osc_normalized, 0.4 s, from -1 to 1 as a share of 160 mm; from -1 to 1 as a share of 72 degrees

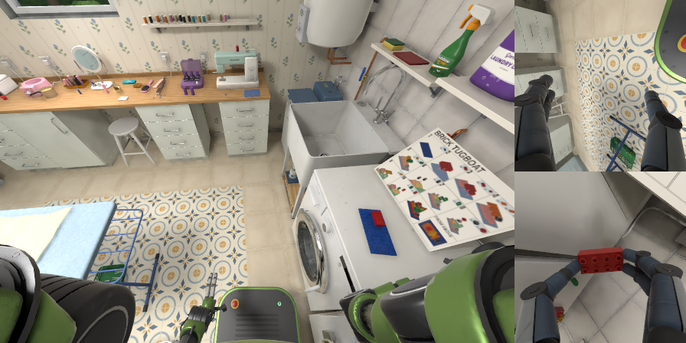R 197 -724 930, 19 -73 -66, 67 -39 63, 57, tips 0 -36 145, 12 38 147, -12 38 147. L 202 220 512, 72 0 -69, -69 0 -72, 126, tips 0 75 145, 12 -74 147, -12 -74 147. Base. Head 0 52. Camera 106 -1 1595, 62 0 -78, 0 -100 0

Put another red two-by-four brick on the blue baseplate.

[0.139, 0.142, 0.008, 0.065, -0.370, -0.275, 0.32, 0.000, 0.000, 0.000, 0.000, 0.000, 0.000, 0.000, 0.000, 0.000, 0.000, 0.000, 0.000, 0.000, 0.000, 0.000, -1.00, 0.000, 0.000, 0.000, 0.000, 0.000, 0.000, 0.000, 0.000, 0.000, 0.000, 0.000, 0.000, 0.000, 0.000]
